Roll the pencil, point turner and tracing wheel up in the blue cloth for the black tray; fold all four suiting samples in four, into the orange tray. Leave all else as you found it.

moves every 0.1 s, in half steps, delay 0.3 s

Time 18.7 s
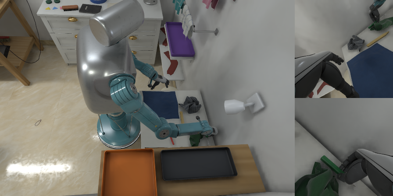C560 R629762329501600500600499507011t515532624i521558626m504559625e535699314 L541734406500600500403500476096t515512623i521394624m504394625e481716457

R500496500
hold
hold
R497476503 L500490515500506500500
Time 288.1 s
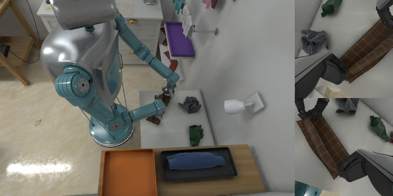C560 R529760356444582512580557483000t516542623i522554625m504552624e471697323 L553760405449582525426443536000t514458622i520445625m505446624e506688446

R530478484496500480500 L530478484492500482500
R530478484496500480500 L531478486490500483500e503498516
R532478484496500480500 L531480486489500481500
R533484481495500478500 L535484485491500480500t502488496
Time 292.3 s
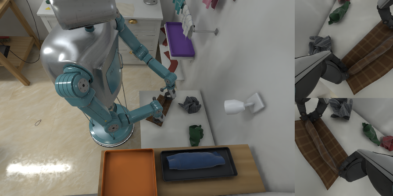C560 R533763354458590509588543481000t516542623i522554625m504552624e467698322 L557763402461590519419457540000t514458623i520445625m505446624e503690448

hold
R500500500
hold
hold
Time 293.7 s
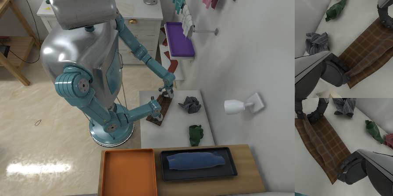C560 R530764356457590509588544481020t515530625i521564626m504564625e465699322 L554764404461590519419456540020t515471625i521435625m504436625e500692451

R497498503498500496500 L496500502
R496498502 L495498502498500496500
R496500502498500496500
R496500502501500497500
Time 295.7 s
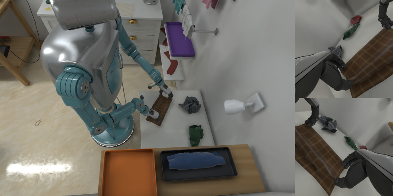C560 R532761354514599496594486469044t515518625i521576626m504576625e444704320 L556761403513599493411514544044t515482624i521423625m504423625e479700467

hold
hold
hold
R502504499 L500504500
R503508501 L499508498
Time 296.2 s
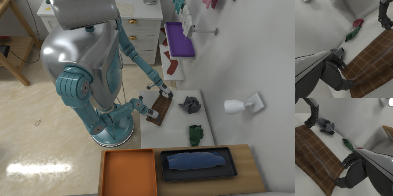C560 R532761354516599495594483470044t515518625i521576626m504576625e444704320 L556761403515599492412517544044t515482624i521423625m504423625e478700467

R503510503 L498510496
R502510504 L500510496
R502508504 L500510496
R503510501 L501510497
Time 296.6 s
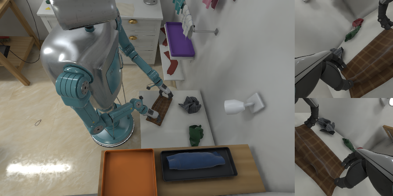C560 R533762355516599494594483470044t515518625i521576626m504576625e444704321 L556762402515599492412517544044t515482624i521423625m504423625e478700466

R503510501 L499510498
R500510500 L499510498
R500512500 L500512500
R500512500 L500510500
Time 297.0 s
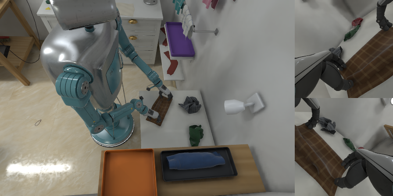C560 R533765355516599495594483470044t515518625i521576626m504576625e445704322 L556765402515599492412517544044t515482624i521423625m504423625e478701465

L500506500
hold
hold
hold
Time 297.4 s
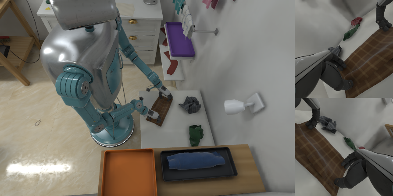C560 R533766355516599495594483470044t515518625i521576626m504576625e445704322 L556766402515599492412517544044t515482624i521423625m504423625e478701464

R496502500 L497502503
R492502501 L493502505
R488502503 L492502506t500501500
R489502505t500498500 L490502507
R491502504 L490502507t500502500
R491502504 L492500506t500503500
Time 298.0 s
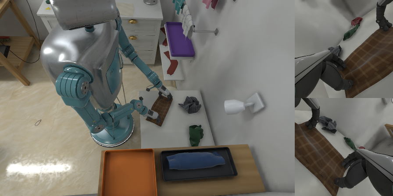C560 R532766356516599495594483470042t515519625i521576626m504576625e444704322 L555766402515599492412517544043t515481624i521423625m504423625e477701465

R488502503t500496500 L492500506
R488502503e496500495 L492502506t500503501
R489502505 L492502506
R491502504 L492502506
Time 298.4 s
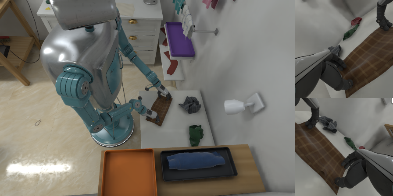C560 R530766356516599495594483470042t515519624i521576626m504576625e443704322 L553766404515599492412517544044t515482624i521423625m504423625e475701466

Rt500497500
L496502502t499503500
Lt499504500
Rt500497500
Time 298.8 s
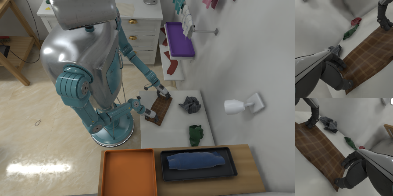C560 R528766357516599495594483470043t515518624i521576626m504576625e442704322 L552766404515599492412517544043t515482625i521423625m504423625e474701468

hold
hold
R505490502507508506500t500497501 L502492495501500508500t500502500
R512478503513516514500 L506480489504500518500
R517470504515520520500t500500501 L509470485504500524500t501500500
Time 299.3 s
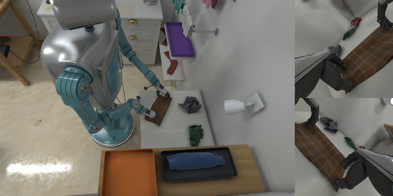C560 R528766357516599495594483470044t515517624i521576626m504576625e442704322 L551766405515599492412517544045t515483625i521423625m504423625e473701468

R517472504515518520500t500502500 L509472485502500525500t500498500e552484499
R528478503516510517500t500503500 L514478476502500525500
R538486503520504515500 L521484469501500526500t500498500
R545488502520502515500e556488488 L525488463501500526500
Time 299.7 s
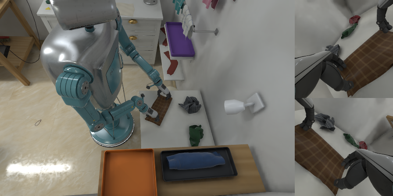C560 R530761358504600503590498457046t515515625i521576626m504576625e446704325 L552761402500600495410502544046t515484625i521423625m504423625e482699468

R543488503520502515500e564484481 L525488463500500524500
R542488501520502515500e558484488 L523488464500498524500
R540492502519500513500e549486498 L522490466499498522500
R529502502512500508500 L516502478499500513500
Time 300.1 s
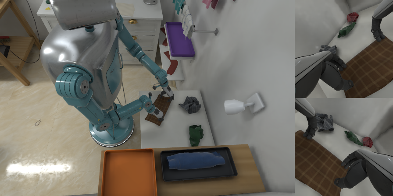C560 R538758359493598517589514456044t515517625i521576626m504576625e457702324 L556758395482598495411485544045t515483625i521423625m504423625e493695459

R513518501 L507518490500500504500
R503526501 L501528497
R503526501 L501526497
R503520501 L501520497
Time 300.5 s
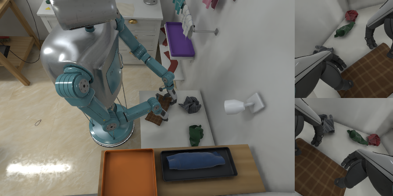C560 R544759360486595526587525457044t515517625i521576626m504576625e464700324 L559759390471596495413476543044t515483625i521423625m504423625e500692452

R502516499 L502516499
R500512500 L500514500
R500512500 L500512500
Rm500501500
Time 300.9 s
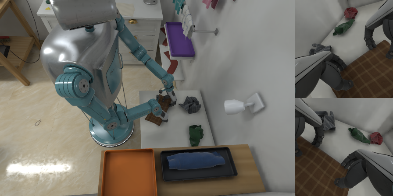C560 R545764360487596526587524457044t515517625i521576626m504576625e464700325 L559764390471596495413476543044t515483625i521423625m504423625e500692449

hold
hold
hold
hold
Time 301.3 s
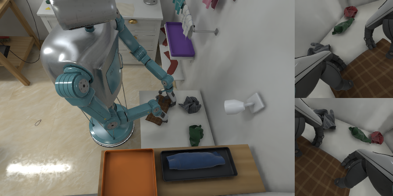C560 R545765360486596526587524457044t515517625i521576626m504576625e465700326 L559765390471596495413476543044t515483625i521423625m504423625e500692449

R500486500 L500488500t500501500i500499500m500499500
R500474500t500496499i500504499m500504500 L500474500t500503500i500497500m500497500
R499468498 L500466500
R500468500500498500500t500497500i500504500 L499468503
R502476504497488499500 L503474521499498498500
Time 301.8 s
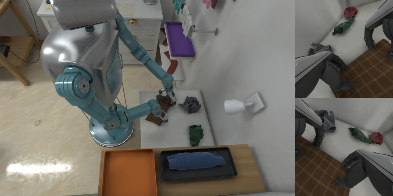C560 R545762360487596526587524457045t515517625i521577626m504577625e464700325 L559762390471596495413476543046t515484625i521422625m504422625e500692450

R505486507494476496500 L504480540498498495500
R504492509493468494500 L507482550498498490500
R505492511492468492500 L507482550498496490500
R504490509492468492500 L507484550497496493500
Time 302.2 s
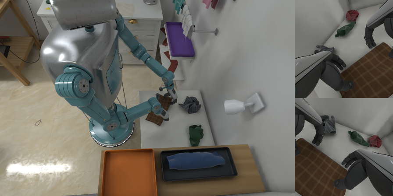C560 R545757361486597522592521467052t515514625i521581626m504580625e465700323 L560756395474596494412479542050t515485625i521421625m504420625e498693456

R504490509493468494500 L508484549497496493500
R504492509493468494500 L507484550498498490500
R504492509493470494500 L507482550498498490500
R504490509493470494500 L507484550498496490500
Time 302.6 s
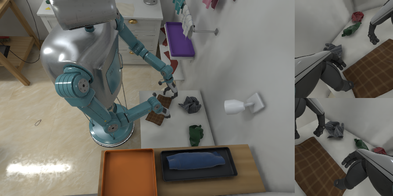C560 R546755363486598513598515489052t515514625i521581626m504580625e466699320 L562753405481598491409486540050t515485625i521421625m504420625e495693466

R506490508492468492500 L508484547499496492500
R504492509492468492500e514488478 L508484549497496493500
R504492509495470493500 L507484550496498491500
R504492509493470494500 L507482550498498490500
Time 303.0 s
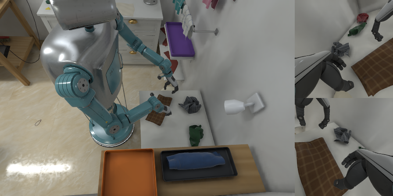C560 R547754364488599505599511508052t515514625i521581626m504580625e468697317 L563749415488599490408492538050t515485625i521421625m504420625e491693475

R504492509493468494500 L506484548499496492500
R501498513498468496500 L502488539498498495500
R499504513501470497500 L495492528498500496500
R500508515501470497500 L495492524498500496500
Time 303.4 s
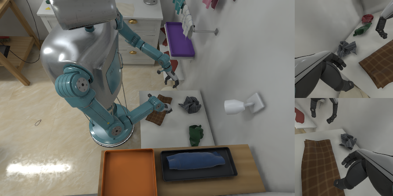C560 R548752366493600498595507530052t515514625i521581626m504580625e471695314 L565746425494599487407499536050t515485625i521421625m504420625e487690483

R500508515501470497500 L494494522498500496500
R500508515504470498500 L495494524
R500508515504470498500 L495494524499500498500
R500508515502470499500 L494494522498500496500
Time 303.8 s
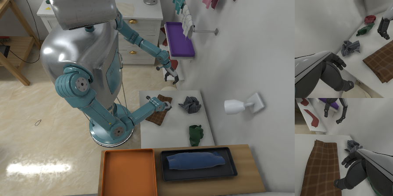C560 R548753369496600497586505551052t515514625i521581626m504580625e474693312 L564744430497599486407502536050t515485625i521421625m504420625e484689488

R498508516502470499500 L494494522498500496500
R499506518503470497500 L495494524498500496500
R501506517503470497500 L495492524
R500508515502470499500 L495492524499500498500
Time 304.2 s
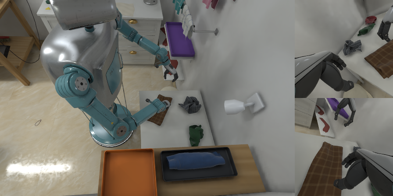C560 R548755372497600498573504568052t515514625i521581626m504580625e478690311 L563743435499599485407505536050t515485625i521421625m504420625e482687492

R500508515502470499500 L495494524498500496500
R498508516502470499500 L495494524e491484524
R500506515501470497500 L494494522499500498500e493484523
R500504509501482497500 L495496513499500498500e495490513
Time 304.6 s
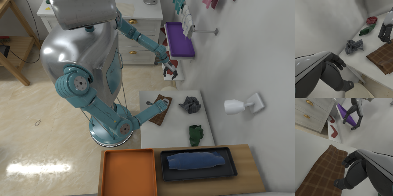C560 R548757375499600499556501583052t515514625i521581626m504580625e482688313 L562741440502599484407507536050t515485625i521421625m504420625e479684497

R501500502502494499500
hold
R500500500
hold
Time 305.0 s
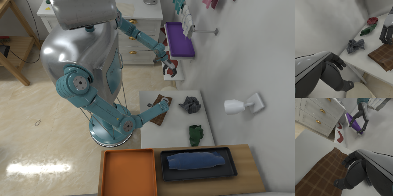C560 R548757378500600500544500590052t515514625i521581626m504580625e485686315 L561740443503599484407509536050t515485625i521421625m504420625e478682500

hold
R496512502
R495522502
R494526501
R494526501
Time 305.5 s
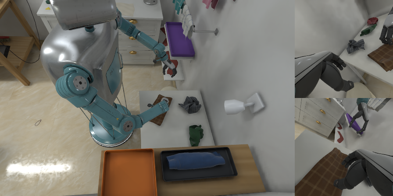C560 R548758378500600500544500590052t515514625i521581626m504580625e485687315 L561740443503599484407509536050t515485625i521421625m504420625e478682500

R494526501
R494524501
R496520500
R498514501
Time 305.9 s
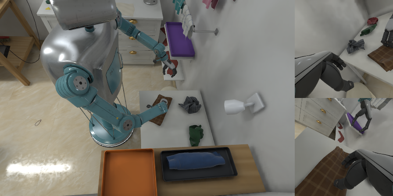C560 R546763378500600501544500590052t515514625i521581626m504580625e484688318 L561740443503599484407509536050t515485625i521421625m504420625e478682500

R500512500
R500512500
hold
hold
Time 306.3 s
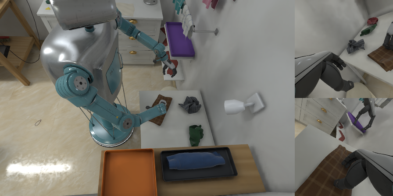C560 R546767378500600501544500590052t515514625i521581626m504580625e483689320 L561740443503599484407509536050t515485625i521421625m504420625e478682500

hold
Rt500506500i500495500m500495500
hold
Ri500495500
Rt500505500i500496500m500496500
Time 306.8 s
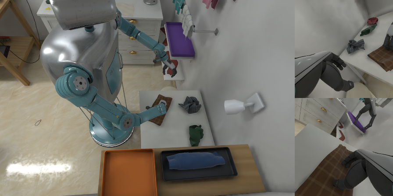C560 R546768378500600500544500590052t515513625i521580626m504580625e483689321 L561740443503599484407509536050t515485625i521421625m504420625e478682500

Rt500503499m500499500
Rt501508499i500495499m500498500
Rt501511499i500493499m500498500
Rt501509499m500497500
R499504498t500508499i500495499m500497499
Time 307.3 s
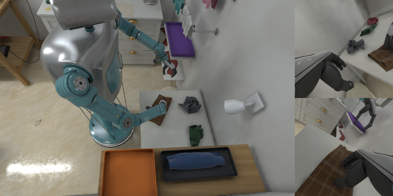C560 R546767378500600500544500590042t515517624i521575626m504574625e484689321 L561740443503599484407509536050t515485625i521421625m504420625e478682500

Rm500497500
Rt500501500i500499500
hold
Rt500498501
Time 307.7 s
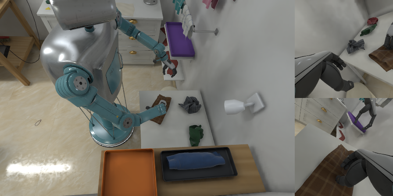C560 R546768378500600500544500590028t516526623i521568624m504571624e484689321 L561740443503599484407509536050t515485625i521421625m504420625e478682500

Rm500499500
hold
Rt500502500i500498500m500498500
Rt500506499i500496500m500497500
Rt500507499i500495500
Ri500496499m500497499
Rt500505499i500496499m500497499
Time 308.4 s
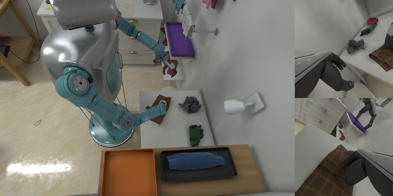C560 R546768378500600500544500590023t515529624i521565625m504567625e484689321 L561740443503599484407509536050t515485625i521421625m504420625e478682500

hold
Rt500502500m500498500
Rt500500501i500500501
Rt500498501i500501501m500500501
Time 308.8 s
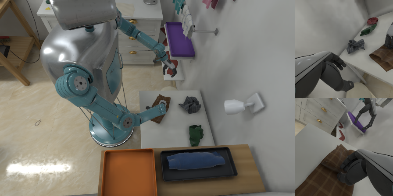C560 R546768378500600500544500590014t515534623i521561624m504564624e483689321 L561740443503599484407509536050t515485625i521421625m504420625e478682500

Rm500499501
Rt500499500i500500501
hold
Rt500499500i500501500
Rt500493501i500507501m500506501
R500504500t500484502i500517501m500515501
Rt500479501i500521500m500518500
R501504502t500480500i500520500m500518500
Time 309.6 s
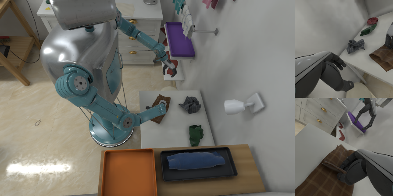C560 R546768378500600501544499590014t515533623i521561625m504563625e483689321 L561740443503599484407509536050t515485625i521421625m504420625e478682500

Rt500483499i500514499m500513499
R498504501t500487499i500504500m500509499
Rt500490500m500506500
R501502502t500493500i500498500
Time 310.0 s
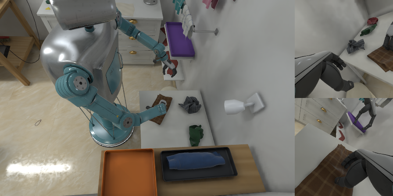C560 R546768379500600501544499590053t515515624i521582625m504582625e484689321 L561740443503599484407509536050t515485625i521421625m504420625e478682500

Rt500507500i500496500m500499500
R500502500t501522499i500489500m500493500
R500502500t502537494i500481498m500488499
R501502502t503536492i500479497m500487499
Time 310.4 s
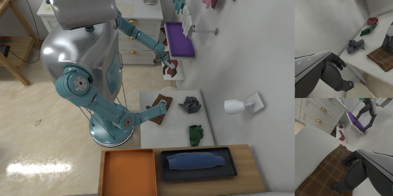C560 R546768379500600500544500590065t515506624i521584625m504587625e484689322 L561740443503599484407509536050t515485625i521421625m504420625e478682500

Rt502521495m500489499
Rt500503500i500495499m500492500
Rt499493504i500501501
Rt498491504m500497501
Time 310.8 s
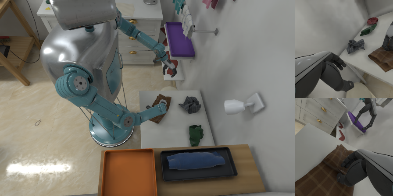C560 R546768379500600500544500590014t517541619i521564623m504575624e484689322 L561740443503599484407509536050t515485625i521421625m504420625e478682500

Rt499492504i500503502
Rt499494502
R499496498t499495502i500503501
R499486498t499491501i500507501m500504501
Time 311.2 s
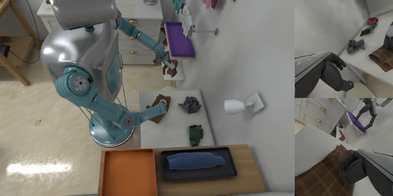C560 R546768380500600500544500590015t516537622i521563624m504569624e484688322 L561740443503599484407509536050t515485625i521421625m504420625e478682500

R500480500t500485501i500512501m500508501
R500476500t500485500i500512500m500509500
R494478492t500489500
R485480472500504500500i500503500m500503500
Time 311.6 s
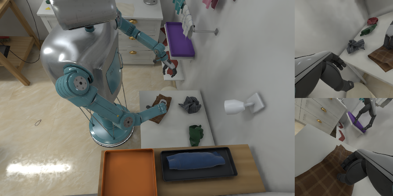C560 R546766379500600500544500590026t515528624i521568625m504570625e484688320 L561740443503599484407509536050t515485625i521421625m504420625e478682500

R477484458498506501500
R475482452500506500500e475498439 L500500500
R473484453500506500500
R475484452501506502500
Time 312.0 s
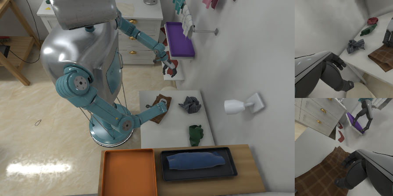C560 R544761376500600500546500589048t515516624i521578625m504578625e481689312 L561740443503599484407509536050t515485625i521421625m504420625e478682500

R480488465501504502500
R490494483
hold
hold
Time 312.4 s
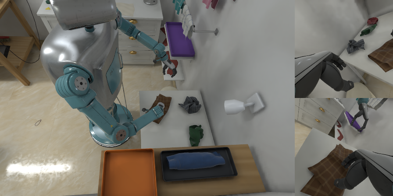C560 R539758366500600500550500587048t515515624i521578626m504578625e475688301 L561740443503599484407509536050t515485625i521421625m504420625e478682500

R502496504501512497500t500502500i500498500m500498500 L498506490t500497500i500502500m500503500
R502492504501524497500t500506500i500496500 L495510478t500496500m500501500
R500492504503530497500t500502500i500498500 L492512473t501490499i500505500m500503500
R499492507504530498500 L491512474t500499500i500501500m500501500
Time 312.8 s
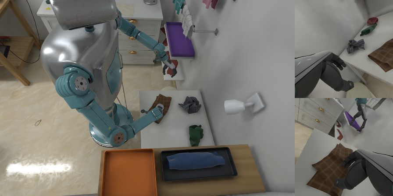C560 R539757365500600500553499585048t515515624i521578626m504578625e474688300 L561741443503599484407509536049t515485625i521421625m504421625e478683499

R499492507503530497500i500501500 L491512474i500501500m500502500
R501492506503530497500 L492512473
R501492506503530497500 L492512473
R501492506501530497500 L492512473
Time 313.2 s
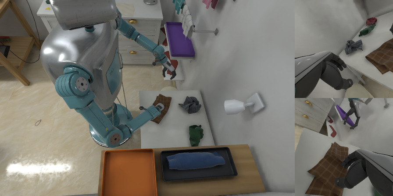C560 R538755366502600502570497572043t515518624i521576626m504576625e468692301 L560743437503599484407509536042t515481624i521424625m504423625e478686496

R500492504501528497500 L491512475
R500492504503528497500 L492512473
R496496502503530497500 L493512470
R494500501505532496500 L494510466499502498500
